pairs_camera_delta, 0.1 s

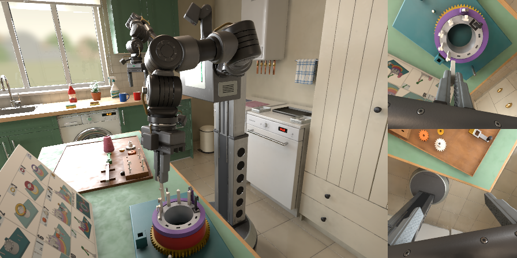R -317 -255 1278, 4 95 30, -87 -12 48, 110. L -80 117 546, -5 98 19, 74 16 -65, 8. Base. Camera 482, -4 -95 -31

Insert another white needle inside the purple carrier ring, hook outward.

R: position x=+0 y=+0 z=+0 | L: position x=+10 y=+41 z=-7 rotation rx=-0.4 ry=-7.6 rz=-1.1 grip=-8 | base forward=+0 left=+0 turn_left=+0.0
